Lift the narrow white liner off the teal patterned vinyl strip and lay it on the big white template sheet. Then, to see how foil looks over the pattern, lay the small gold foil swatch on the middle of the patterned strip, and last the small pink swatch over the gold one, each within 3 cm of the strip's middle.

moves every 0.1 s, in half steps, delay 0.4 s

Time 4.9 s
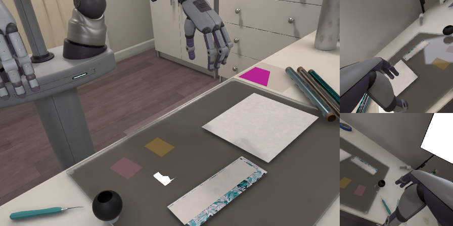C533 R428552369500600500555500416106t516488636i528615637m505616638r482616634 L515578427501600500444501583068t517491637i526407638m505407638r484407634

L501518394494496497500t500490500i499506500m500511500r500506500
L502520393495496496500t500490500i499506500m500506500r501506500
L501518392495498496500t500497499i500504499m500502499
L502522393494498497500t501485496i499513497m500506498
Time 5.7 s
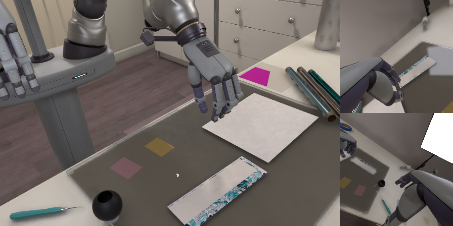C533 R428552369500600500555500416106t516488636i528615637m505616638r482616634 L516587380505600494441507580024t517470637i524430638m506429638r486429634

L504556441t499505502m500498501
L505548460
L505540472
L505524484
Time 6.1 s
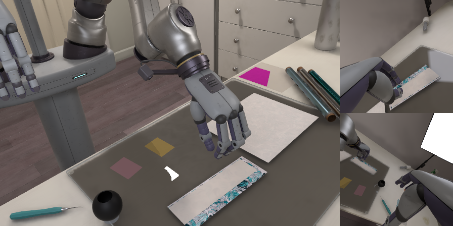C533 R428552369500600500555500416106t516488636i528615637m506616638r482616634 L515598358506600492440509579017t517465636i524432637m505431637r486429634

L502512492
hold
L500500500
hold
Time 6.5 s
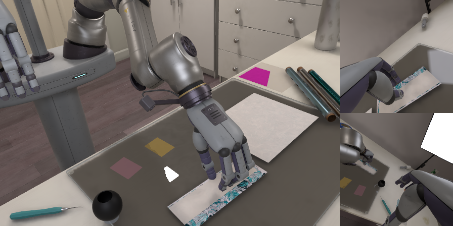C533 R428552369500600500555500416106t516488636i528615637m505616638r482616634 L516607352506600492440510579020t516467637i524431638m505430638r486429634

hold
L504506503
L507516505
L507520505500498500500
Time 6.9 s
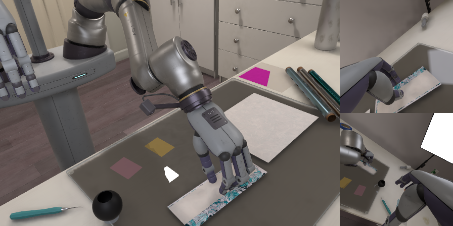C533 R428552369500600500555500416106t516488636i528615637m505616638r482616634 L516607352506599492440510579020t516467637i524431638m505430638r486429634

L504520503
L501514502
hold
hold
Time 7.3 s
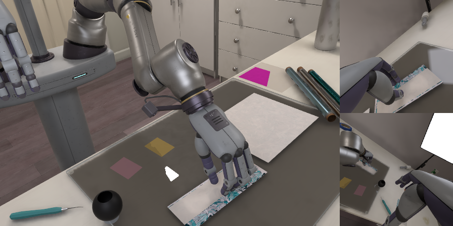C533 R428552369500600500555500416106t516488636i528615637m505616638r482616634 L517609352507599492440510579020t516467637i524431638m505430638r486429634

L497506506
L493506513503502501500t500501500
L492506518505502504500
L491506517505502504500t500504501
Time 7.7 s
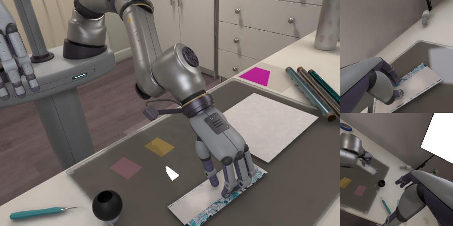C533 R428552369500600500555500416106t516488636i528615637m506616638r482616634 L517610352507599492439511579019t517466637i524431638m505430638r486429634

L493506516505502504500
L495506512504500503500t499505501
L501506506509498504500t499506501
L501510502514500508500
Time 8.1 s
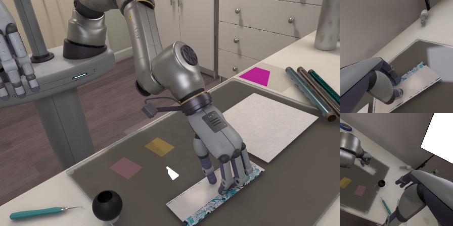C533 R428552369500600500555500416106t516488636i528615637m505616638r482616634 L516611356505600494440508580017t517464636i524431638m505430638r486429634

L495510498t499505501
L494508501504502503500t499505501
hold
Lt500504501
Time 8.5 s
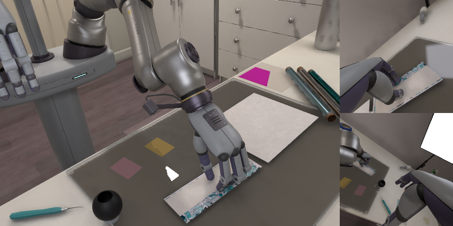C533 R428552369500600500555500416106t516488636i528615637m505616638r482616634 L516611357502600498439502580019t517466636i524431638m506430638r486429634

L498510501t500500501i500501501m500501501r500503500
L498518501501502502500t501499500i500501500m500499500r501506500
L498526501501504502500t501494498i500503499m500501499
L498528501t501488497i500506498m500503499r500505500
hold
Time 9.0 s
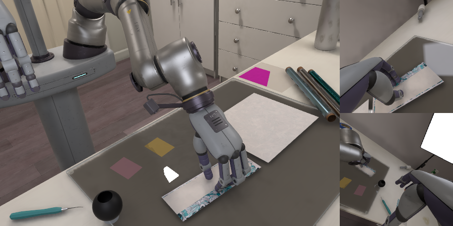C533 R428552369500600500555500416106t516488636i528615637m505616638r482616634 L515611357500600501440499580020t516467637i524431638m506431637r486429634

hold
Lt502491498
hold
L497524506502500499500t501500500i500498500m500496501r500495501
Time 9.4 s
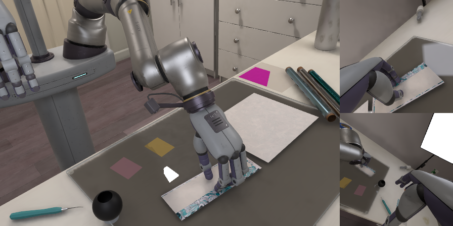C533 R428552369500600500555500416106t516488636i528615637m505616638r482616634 L515611357499600500442499581018t516466636i524432637m505432637r487435634

L489524517t501516502i501484502m500483502r499485501
L485524522t500530502i502478502m500477502r497471500
L485524522t500533501i502474501m500473501r498476499
L486522519504500503500t500534501i503473500m500475501
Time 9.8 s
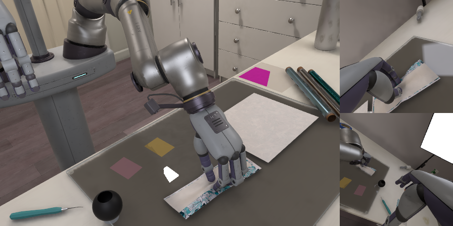C533 R428552369500600500555500416106t516488636i528615637m506616638r482616634 L515611357500600500442500581008t516459635i524435637m505435636r487437634

L486520519t500530500i502476499m500479500r499492499
L487516518t500523498i502483498m500486499
L490512515i500496500m500491500
L492504511t500501500i500504501m500497501r500501500
